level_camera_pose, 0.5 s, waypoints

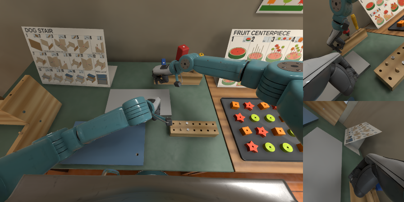R 32 498 457, -12 99 9, -86 -15 49, 0, tips 21 44 80, 17 48 125, 6 43 75. L 28 491 255, 19 98 -7, -16 -4 -99, 0, tips 21 -44 80, 17 -47 124, 6 -44 74. Base. Camera 1369, 0 83 56, 100 0 0
R508625364488599509414485549000t500500500i500500500m500500500 L507623314519598493484496401000t500500500i500500500m500500500 B500500500

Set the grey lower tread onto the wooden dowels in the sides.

R508620362488599509414485549000 L507618314519598493484496401000i500499501
